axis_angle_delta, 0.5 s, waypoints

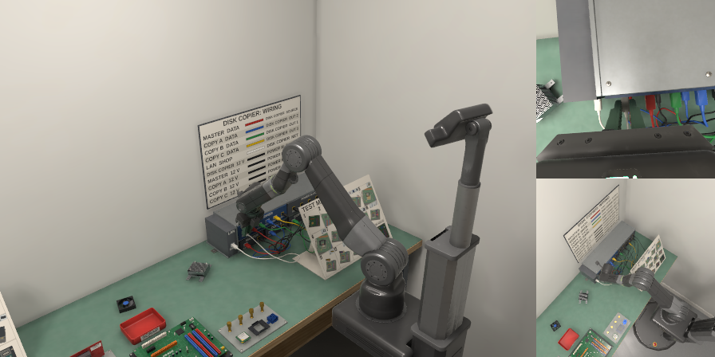R 706 64 105, 34 0 -94, -1 -100 0, 13. Base. Camera -665 1061 1189, 69 -57 -44, -65 -76 -4

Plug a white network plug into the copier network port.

position: 0.1 0.0 0.0; rotation: -0.16 0.89 -0.42 0.3; gripper: 2.8
base: 0.0 0.0 0.0
